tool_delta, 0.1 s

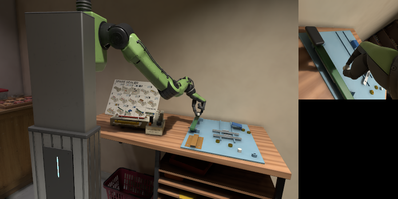R 340 315 1180, 2 99 -16, 100 -1 9, 6, tips 15 31 124, 16 60 125, 6 45 64, -10 42 57. Base. Camera 1235, 1 20 98, 100 -4 0

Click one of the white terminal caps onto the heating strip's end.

R535456485501503486494t500506499i500495499m500500500r500500500
